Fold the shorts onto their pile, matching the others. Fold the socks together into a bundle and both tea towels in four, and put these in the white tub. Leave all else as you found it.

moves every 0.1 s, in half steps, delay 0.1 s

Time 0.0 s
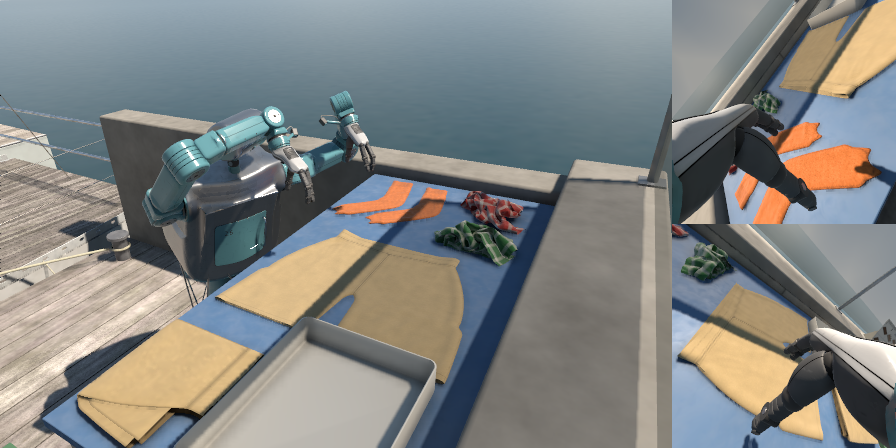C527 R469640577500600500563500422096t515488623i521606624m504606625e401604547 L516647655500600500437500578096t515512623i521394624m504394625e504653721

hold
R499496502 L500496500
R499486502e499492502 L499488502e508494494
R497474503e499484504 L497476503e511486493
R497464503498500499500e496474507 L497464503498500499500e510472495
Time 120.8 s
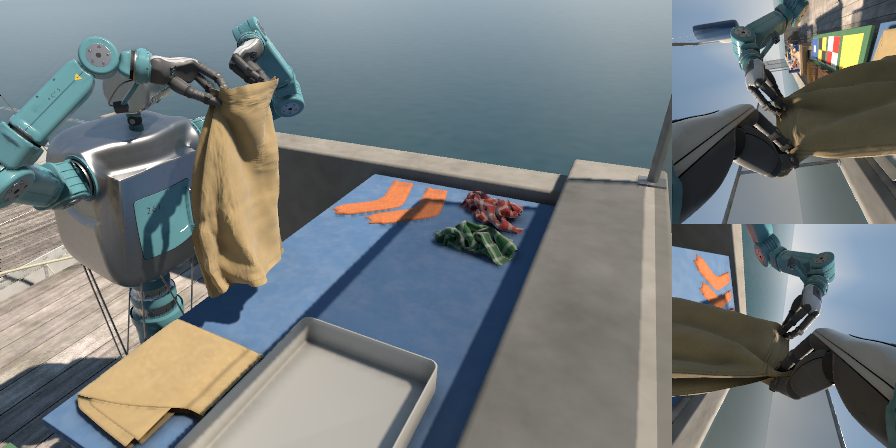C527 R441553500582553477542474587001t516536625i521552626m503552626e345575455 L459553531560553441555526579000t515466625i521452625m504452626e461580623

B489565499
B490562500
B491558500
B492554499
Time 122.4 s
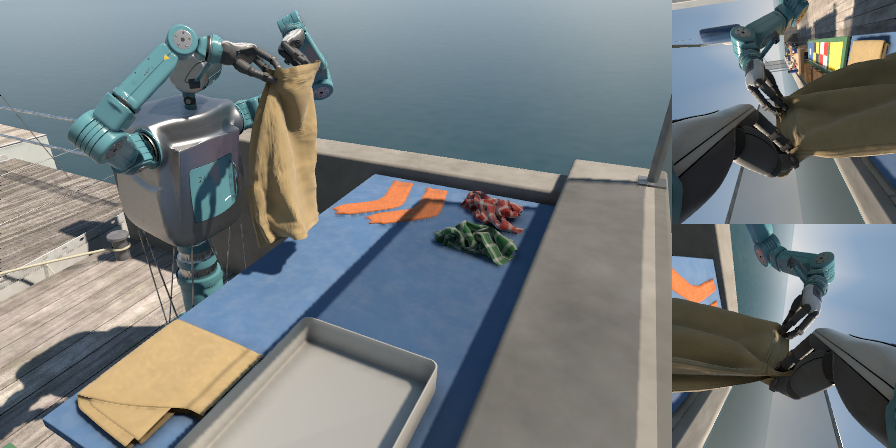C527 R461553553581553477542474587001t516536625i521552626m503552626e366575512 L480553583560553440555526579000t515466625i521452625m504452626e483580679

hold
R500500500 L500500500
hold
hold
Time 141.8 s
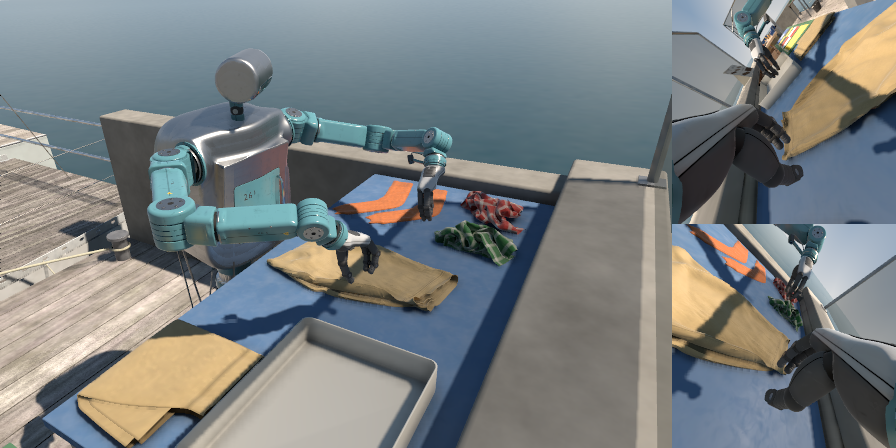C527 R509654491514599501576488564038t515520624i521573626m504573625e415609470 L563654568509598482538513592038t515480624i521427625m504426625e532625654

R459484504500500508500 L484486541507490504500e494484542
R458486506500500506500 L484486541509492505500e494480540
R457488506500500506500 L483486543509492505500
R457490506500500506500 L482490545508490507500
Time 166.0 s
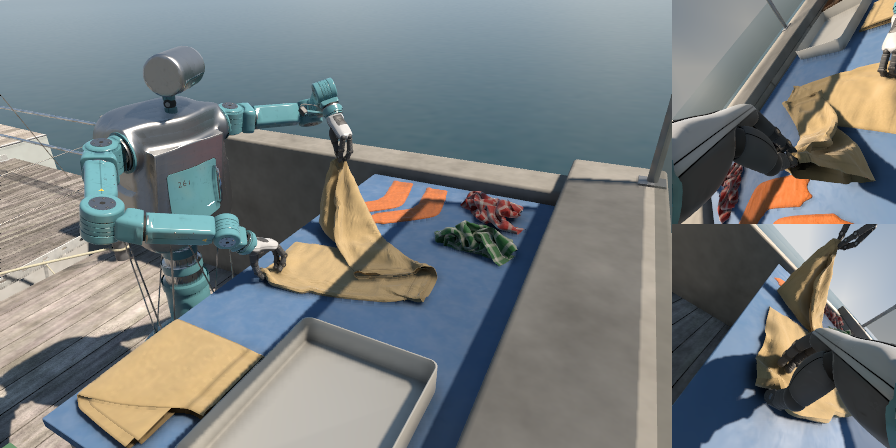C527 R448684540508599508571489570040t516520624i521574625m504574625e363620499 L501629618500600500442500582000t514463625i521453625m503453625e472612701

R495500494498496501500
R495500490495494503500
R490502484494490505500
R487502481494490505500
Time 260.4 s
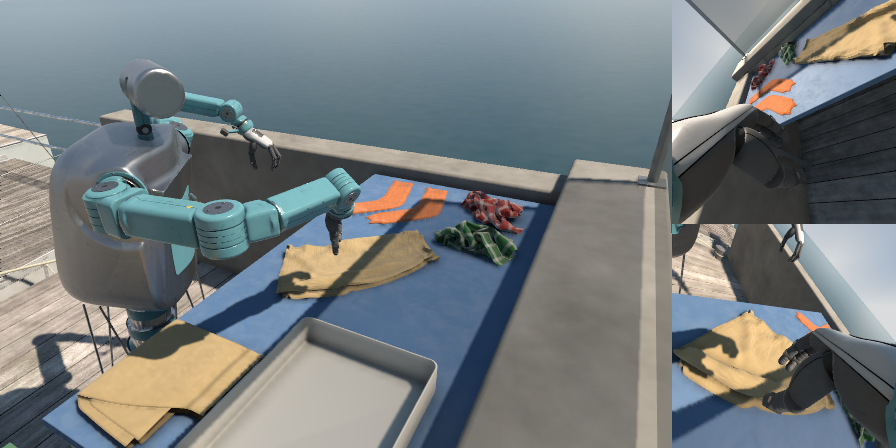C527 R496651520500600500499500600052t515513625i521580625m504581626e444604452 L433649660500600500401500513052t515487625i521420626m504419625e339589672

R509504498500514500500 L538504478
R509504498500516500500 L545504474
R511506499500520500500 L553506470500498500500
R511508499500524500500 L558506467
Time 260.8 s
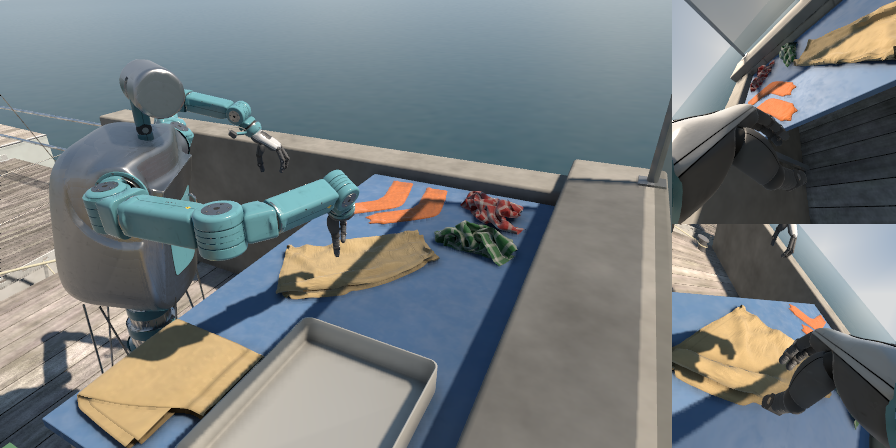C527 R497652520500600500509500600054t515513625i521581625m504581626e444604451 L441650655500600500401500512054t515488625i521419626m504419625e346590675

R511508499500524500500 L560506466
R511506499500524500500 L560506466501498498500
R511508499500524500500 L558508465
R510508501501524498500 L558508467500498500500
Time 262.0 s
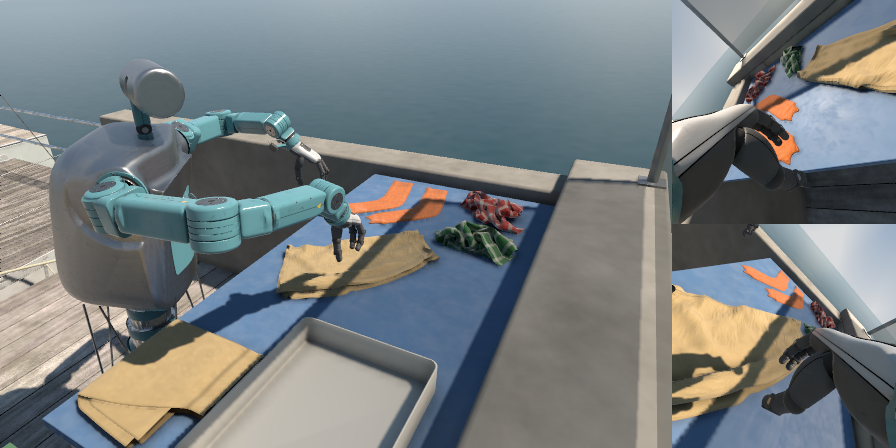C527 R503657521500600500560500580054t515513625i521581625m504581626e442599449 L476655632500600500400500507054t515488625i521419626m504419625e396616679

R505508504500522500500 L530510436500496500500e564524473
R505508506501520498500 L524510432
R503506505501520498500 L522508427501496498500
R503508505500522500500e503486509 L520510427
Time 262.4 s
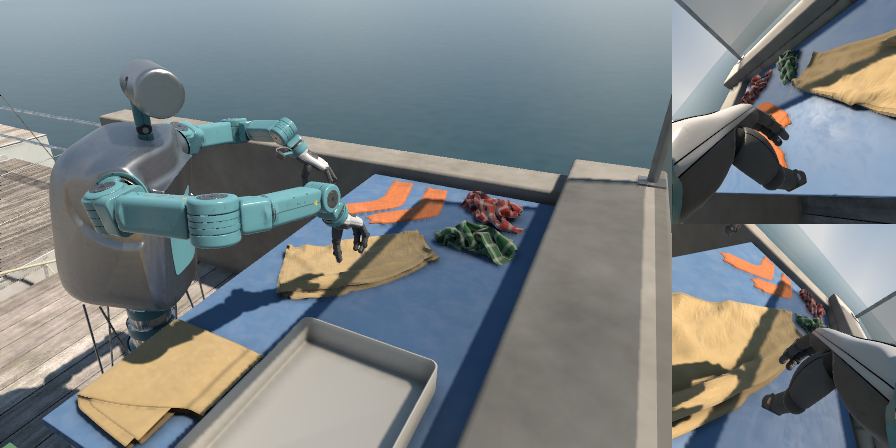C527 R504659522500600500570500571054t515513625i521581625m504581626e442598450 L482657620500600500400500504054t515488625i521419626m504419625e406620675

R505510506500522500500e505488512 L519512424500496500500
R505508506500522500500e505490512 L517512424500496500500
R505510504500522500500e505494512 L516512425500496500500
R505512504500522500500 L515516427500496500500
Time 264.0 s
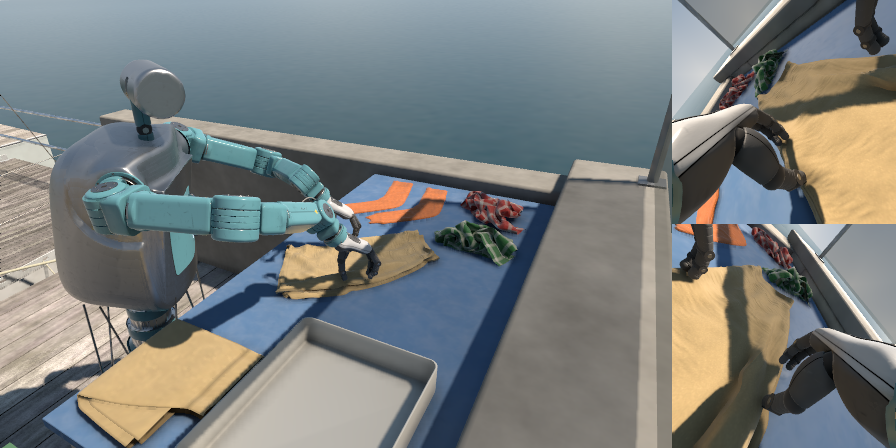C527 R509680527500600500597500524054t515513625i521581625m504581626e449604463 L500680578500600500401500486054t515488625i521419626m504419625e437637637

R501528498 L500530500
R500520500 L498522499
hold
R500506500 L499508502499500502500
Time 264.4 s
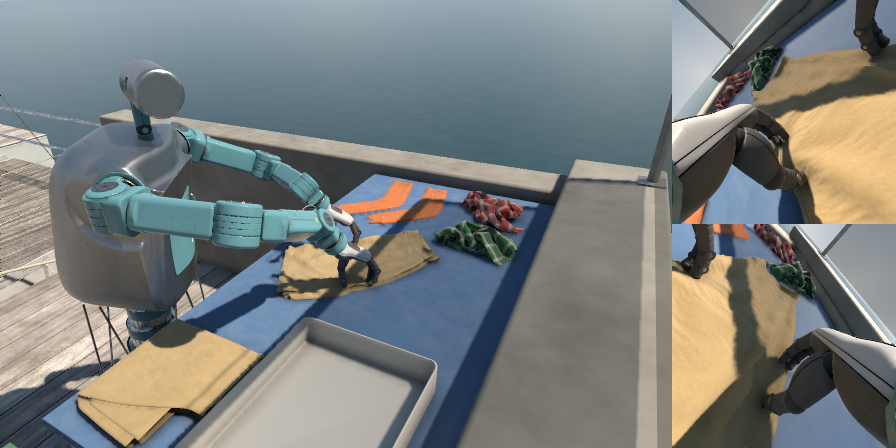C527 R509685526500600500597500524054t515513625i521581625m504581626e449607464 L500685577501600500401501486053t515488625i521419626m504419625e436640636

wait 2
Rt500504500i500497500m500497500 Lt500496500i500503500m500502501
Rt500506500i500495500m500495500 Lt500493500i500505500m500504501
Rm500495500 Lm500504501
Ri500495500m500495500 L498508499t500495500i500505500m500505500
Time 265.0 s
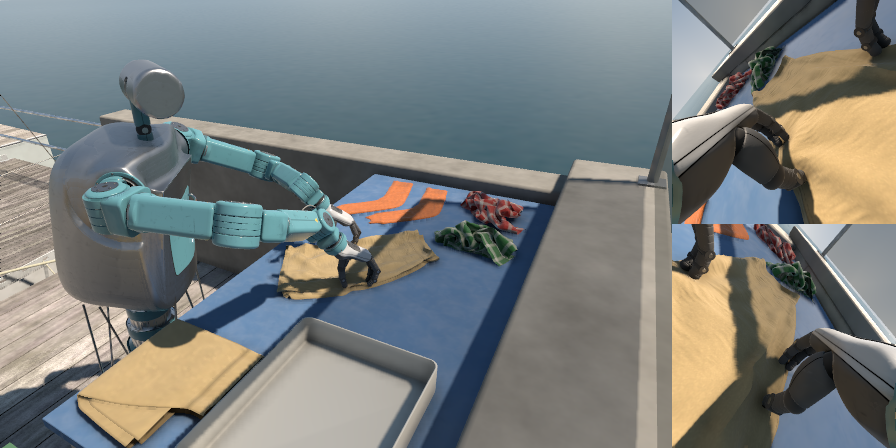C527 R509685527500600500597500524050t515514624i521579625m504579626e449608464 L500685578501600500401501486049t515485625i521421626m504421625e436640637

Rt501505500i500495500m500495500 Lt500495500i500506500m500505500
Rm500494500 Lm500505500
Rt501505500i500495500m500494500 Lt500495500i500506500m500505500
Rt500505500i500495500m500494500 Lt500495500i500506500m500505500
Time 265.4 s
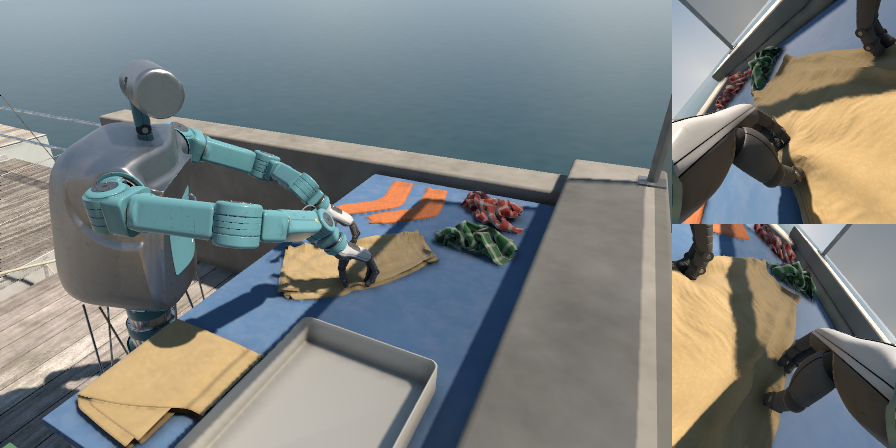C527 R509685527500600500597500524042t515516625i521575625m504572626e449608464 L500685577501600500401501486041t515482625i521426626m504426625e436640636

Rt500505500i500495500m500494500 Lt500494500i500507500m500505500
Rt500506500i500495500m500494500 Lt500494499i500507499m500505500
Rt501507499i500495500m500494499 Lt500493499i500508499m500505500
Ri500495500m500493499 Lt500493500i500507500m500505500
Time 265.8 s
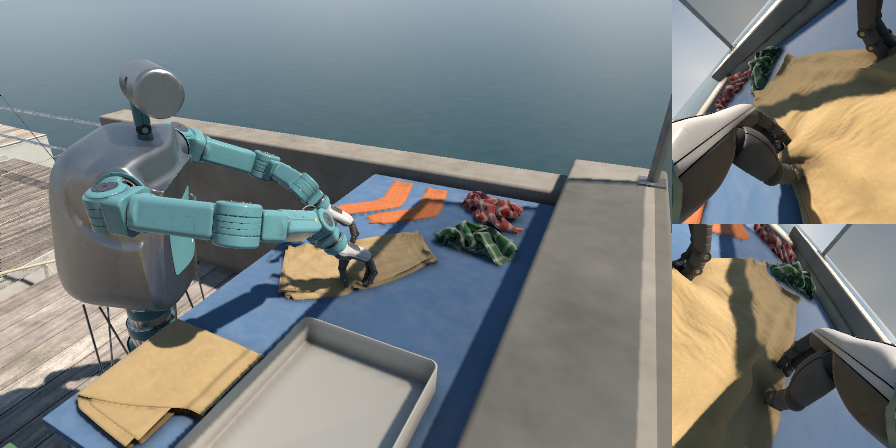C527 R509685527500600500597500524034t515519625i521569625m504566626e449608464 L500685577501600500401501486032t515478625i521432626m504431625e436640636

Rt500507500i500495500m500494500 Lm500505500
Ri500494500m500495500 Lt500494500i500506500m500505500
Rt500505500i500494500m500494500 Lt500492499i500508499m500505500
Rt500508499i500494499m500494499 Lt500491499i500508499m500506500
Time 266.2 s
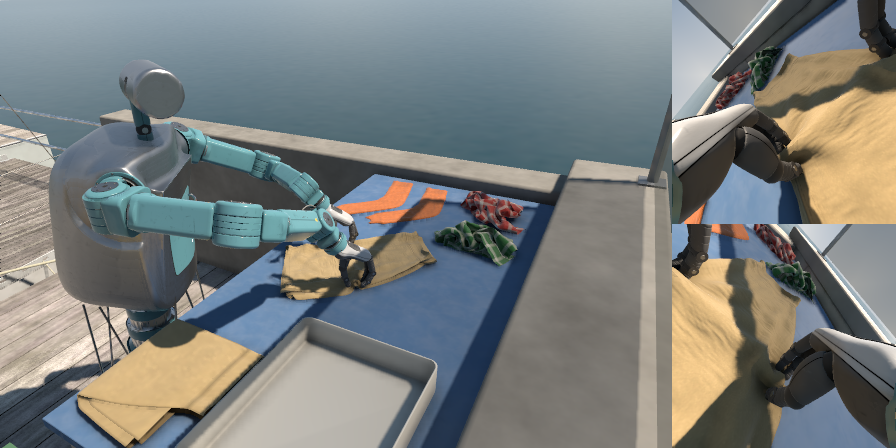C527 R509685527500600500597500524025t515523625i521565626m504560626e449608464 L500685577501600500401501486025t515476625i521437626m504435626e436640636

Rt500508499i500493499m500494499 Li500508499m500506500
Ri500494500m500494500 Lt500498499i500508499m500506499
Rt500507500i500495500m500494500 Li500508499m500506499
Rt501501500i500494500m500494500 Li500508499m500506499
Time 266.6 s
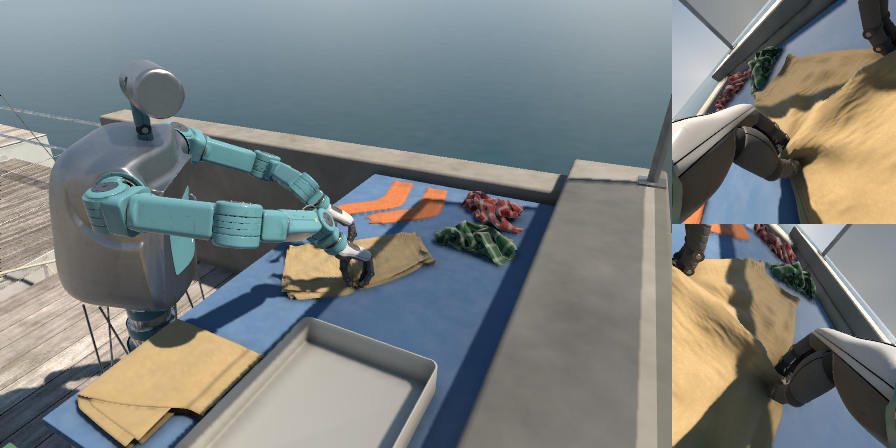C527 R509685527500600500597500524015t515527625i522559626m504555626e449608464 L500685577501600500401501486015t515472625i521443626m504440626e436640636

Ri500493500m500493499 Li500503499m500505500
Ri499493499 L498508501m500505500
Ri499491498 Lm500505500
Rt501512498i499491497m501496498 Lt501490498i499508498m500502499
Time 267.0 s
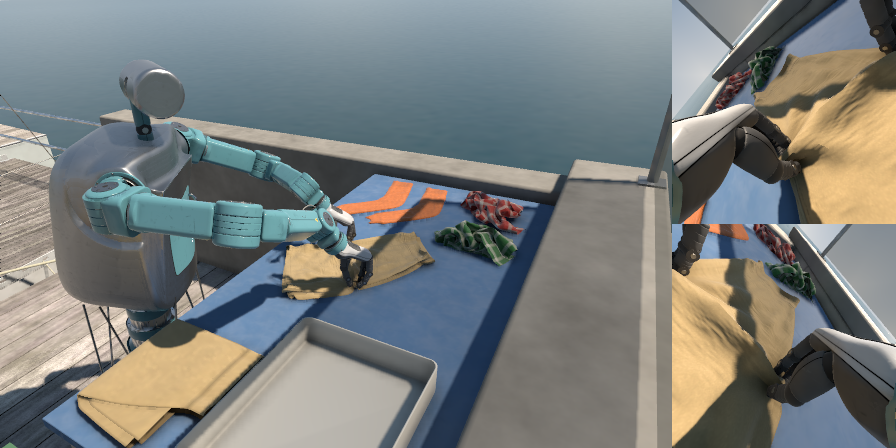C527 R510685527500600500597500524010t515526625i522555627m503549626e449608464 L500685577501600500401501486013t515474625i521446626m504445626e436640636

Rt502525492i498484493m501492495 Lt502477493i498517494m500506496
Rt504537485i497477488m502488493 Lt504465486i498524488m500510493
Rt504538483i498476487m502487492 Lt504465484i499525487m500511494
Lt505467485
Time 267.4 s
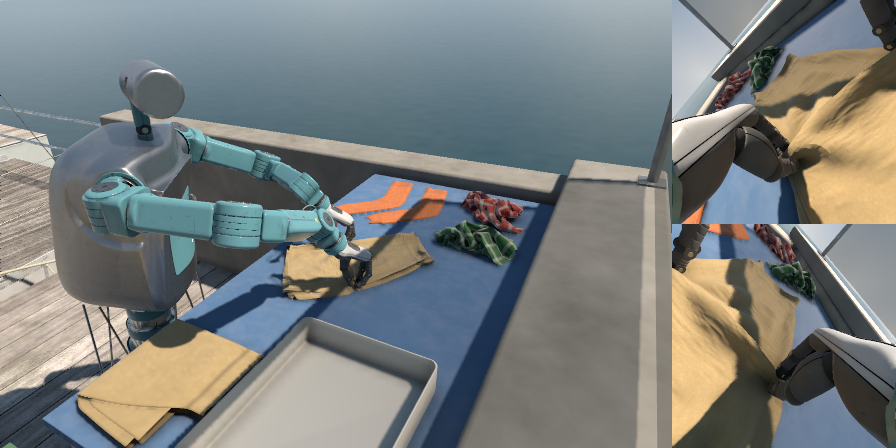C527 R509685527500600500597500524002t516531624i520550625m503547626e449608464 L500685577501600500401501486003t515467623i519450625m504449623e436640636

hold
Rt504537483i497476487 Lt504466485i498525487m502509496
hold
Lt504465484i497526486m501510495
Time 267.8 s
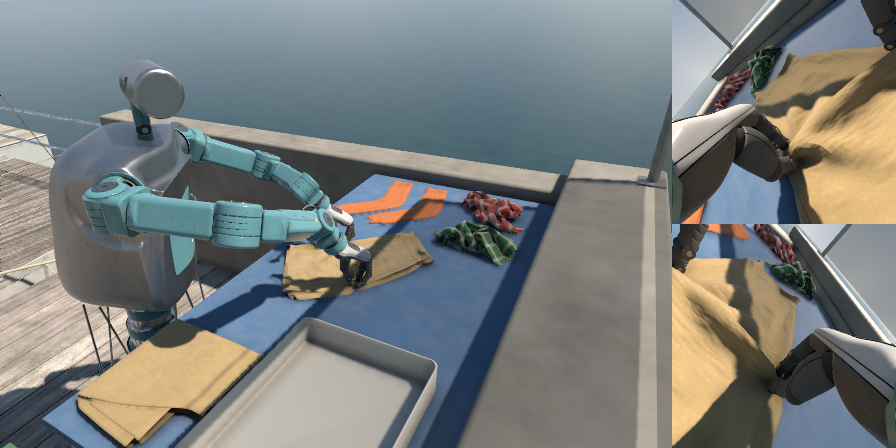C527 R509685527500600500597500524002t516532624i521550625m503548626e449608464 L500685578500600500401500486002t516467624i521450625m505449624e436640636

Ri497475487
Rt504538483 Lm500511495
hold
hold
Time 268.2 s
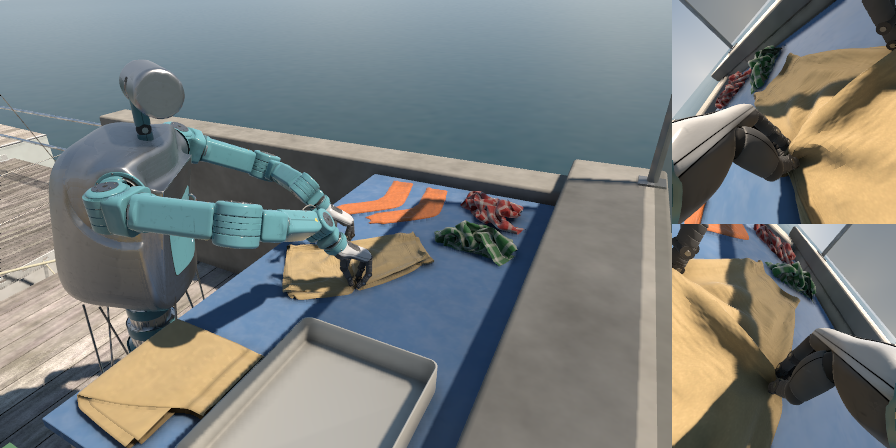C527 R509685527500600500597500524002t516531624i521549625m503548626e449608464 L500685578500600500401500486002t516467624i522451625m507450624e436640637

hold
Ri497475486
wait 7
R500508500
hold
hold
R501500498 L498500499
R501492498 L498492499
R501480498 L500480500
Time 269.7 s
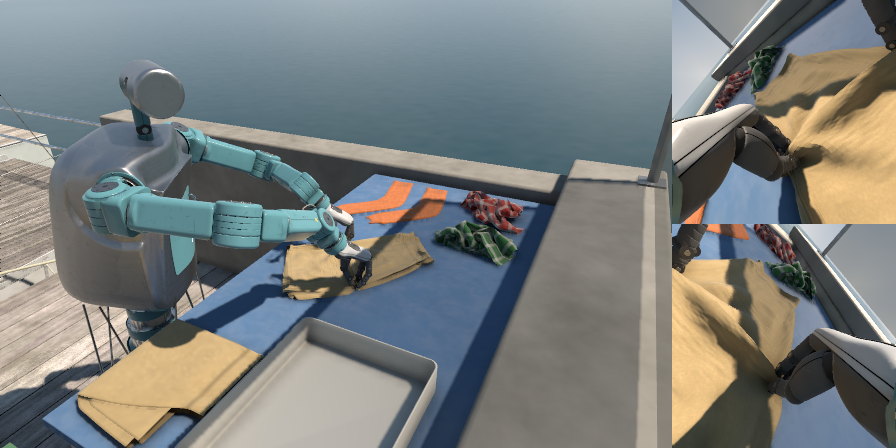C527 R509685526500600500597500524002t516532625i521549625m503548626e449607464 L500684578500600500401500486002t517468624i522451625m508451624e436640637

R501468498 L499468502
R501458498 L499458502
R501452498e495466494 L499452502
R501446498 L501448502
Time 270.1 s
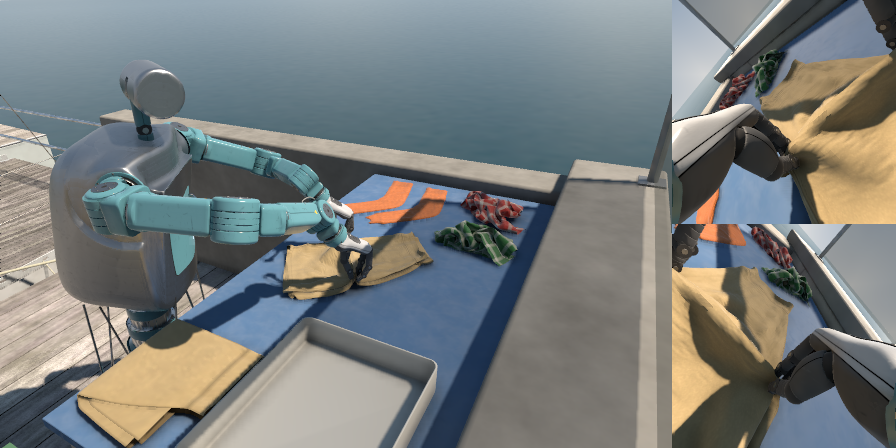C527 R510676526500600500597500524002t516532625i521549625m503548626e448602462 L500676578500600500401500486002t517468624i522451625m508451624e437637637

R499448498 L499448504
R501456498 L501454502
R501464498 L499464502e508476502
R501472498 L499472502
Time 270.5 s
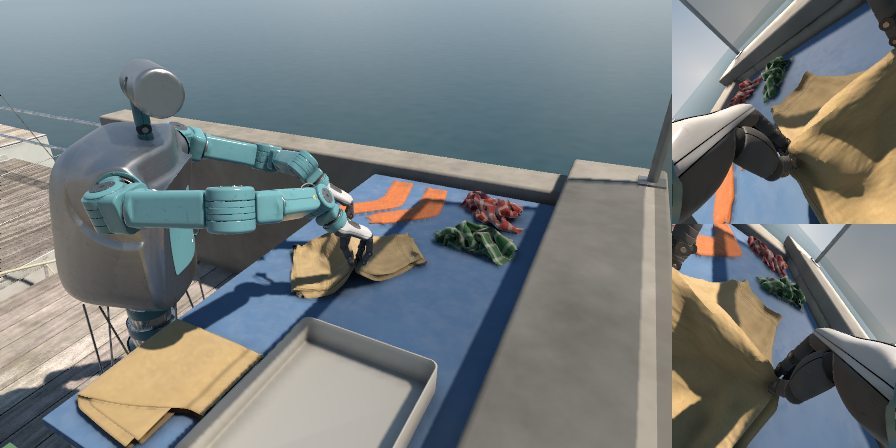C527 R510667526500600500597500524002t516532625i521549625m503548626e447598461 L500667578500600500401500486002t517468624i522451625m508451624e438633638

R501480498 L499480502
R500490500
hold
R500500500 L500500500
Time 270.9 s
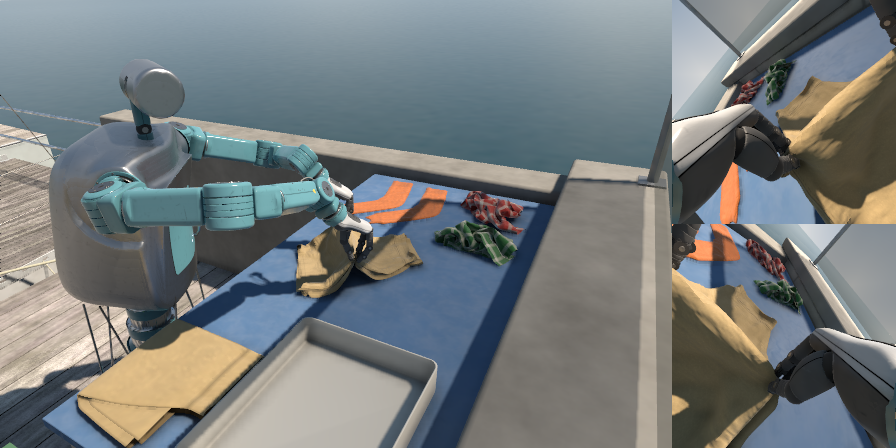C527 R510664525500600500597500524002t516532625i521549625m503548626e447596460 L500664578500600500401500486002t517468624i522451625m508451624e439630638

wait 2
R500492500 L500490500
R500482500501500498500 L500482500501500498500
R498472499 L500472500
R498466499499502496500 L498464501499502496500
R501456498500502494500e493474496 L498452501500502494500
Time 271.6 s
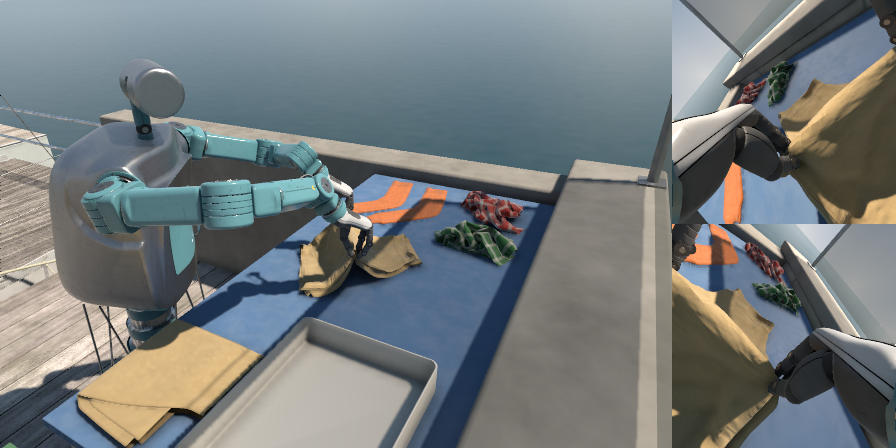C527 R509659526501600501597499524002t516532625i521549625m503548626e446593459 L500659578501600500401501486002t517468624i522451625m508451624e440628638

R500446500502502494500e491468495 L498446501502502494500
R498438499502502494500e488466492 L498438499502502494500
R498432499500502492500 L500432500500502492500
R498432499500502492500 L498430499500502492500
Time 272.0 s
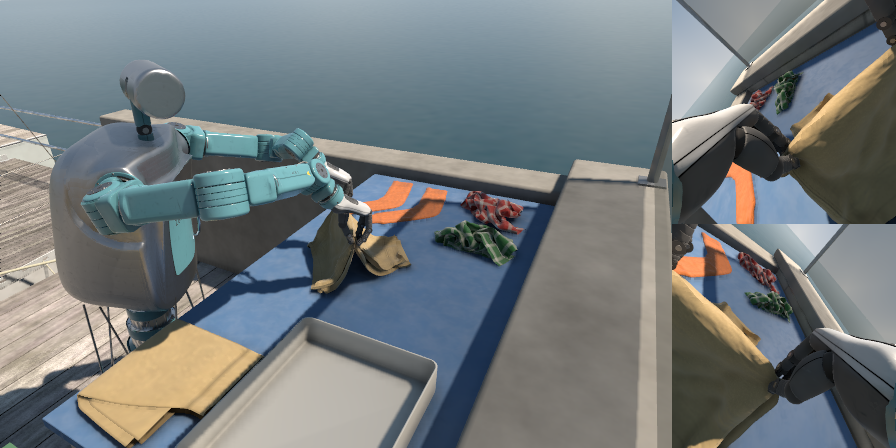C527 R510648525506600501597494523002t516532625i521550625m503548626e443586458 L500647579506600501401506488002t517467624i522451625m508451624e442623638

R498434499502502492500 L498434501500502492500
R498438499502502492500 L498438499500502492500
R498442499500502492500 L498442499500502492500e504466501
R499444496500504492500 L501444496500504492500
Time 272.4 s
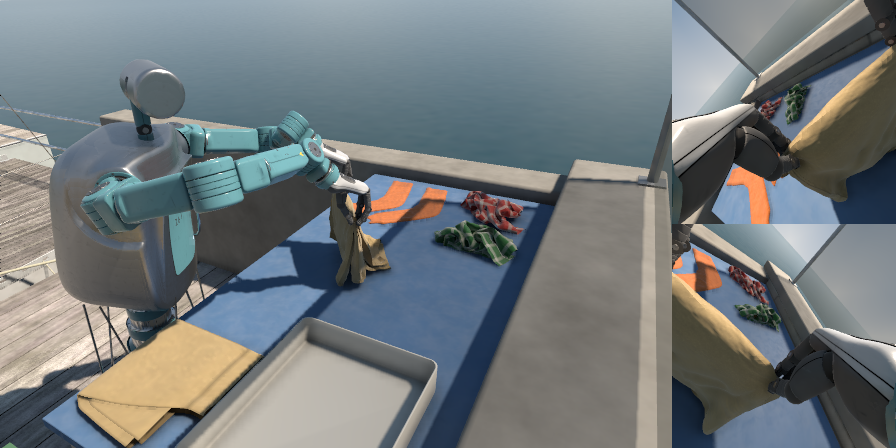C527 R509634526512599502597488521002t516532624i521550625m503548626e441581456 L499634579512599501401512489002t517467624i522451625m508451624e443616638

R501446490500506492500 L503446490500506492500
R502450480500508492500e483476489 L508448481500508492500
R502450471501508490500e478474483 L510450474500508492500
R503452463503506490500 L514450467500508492500
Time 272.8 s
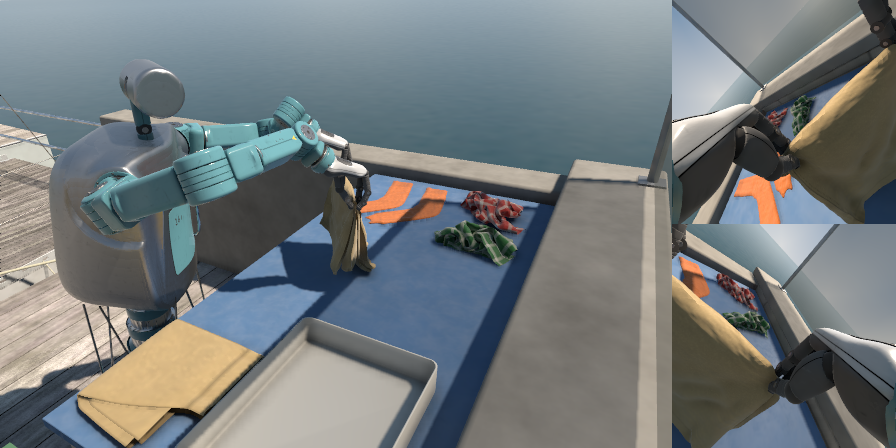C527 R510624523518598502597482517002t516532624i521550625m503548626e439578455 L500624576518598501402518493002t517467624i522451625m508451624e444612636

R502452457502506492500 L517452457499506489500
R505456449500508492500t504538482 L521454450499506489500
R506456443500508492500 L522458446500506492500
R508458438500506492500 L524458440500508492500
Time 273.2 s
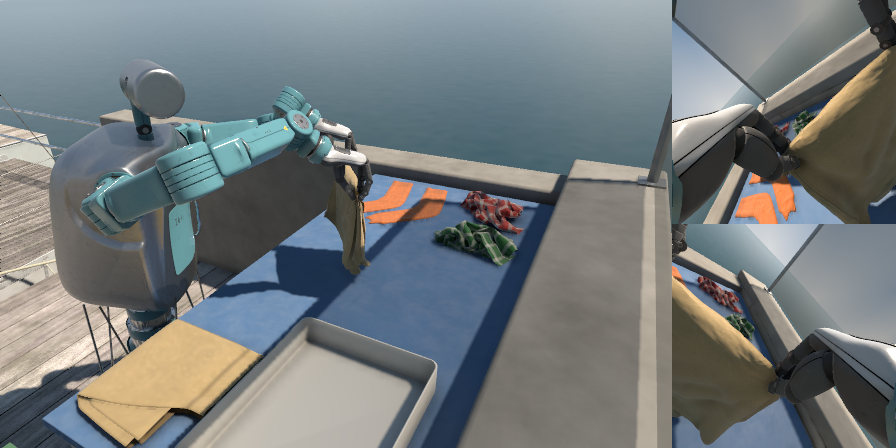C527 R511614514524597502596476512002t516532624i521550625m503548626e434575449 L504614568524597500403524498002t517467624i522451625m508451624e447607629

R507462433500506492500 L525460437499508489500
R507466435500506492500e470498466 L527466439498506491500
R505472441500506492500 L525472445500506492500
R505478449500506494500 L520478454500504494500
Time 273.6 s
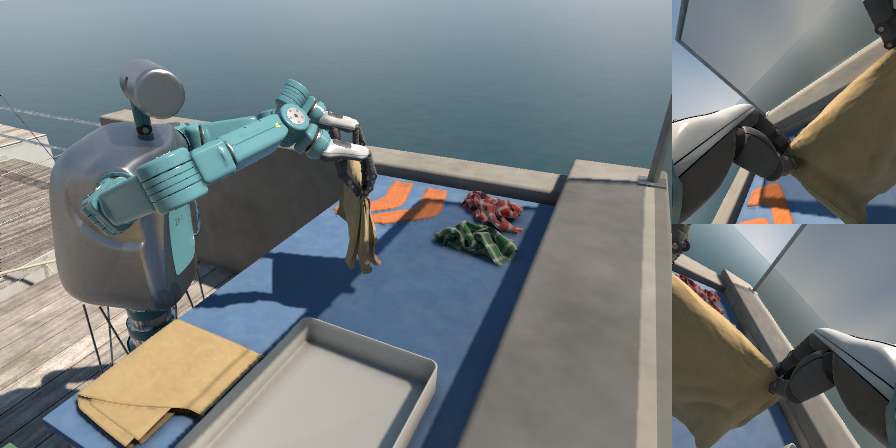C527 R513606501530595502595470508002t516532624i521550626m503549626e428575442 L510605555530596499405530503002t517467624i522451625m508451624e449601617

R504484457499504496500 L518484461500504494500
R505488470 L512488472
R502492478501502498500 L508492479499502496500
R502494488501502498500 L505494491
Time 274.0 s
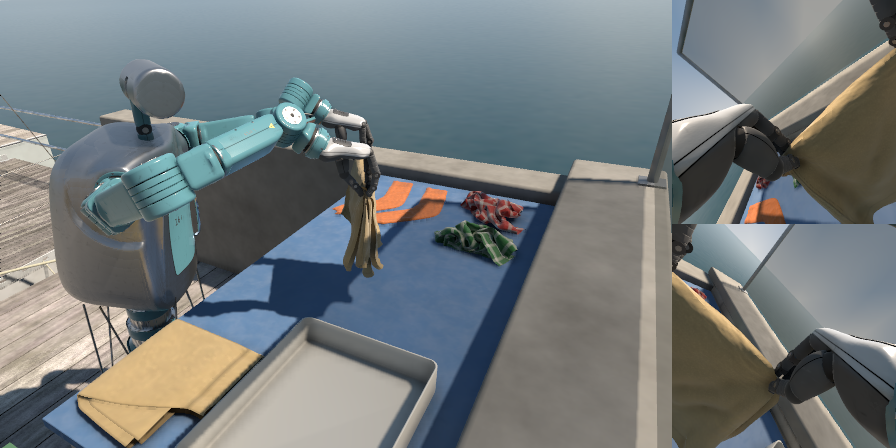C527 R514602491533594501594467505002t516533624i521550626m503549626e424576437 L514602546533594498406533506002t517467624i522451625m508450624e449598608

hold
hold
hold
hold
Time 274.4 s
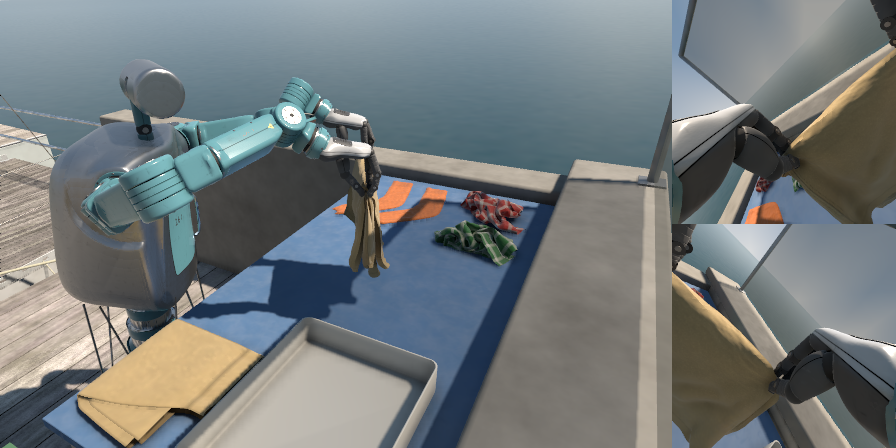C527 R514601490534594501594466504002t516533624i521550626m503549626e424576437 L515601545534594498406534506002t517467624i522451625m508450624e449598608

hold
L500500500
hold
hold
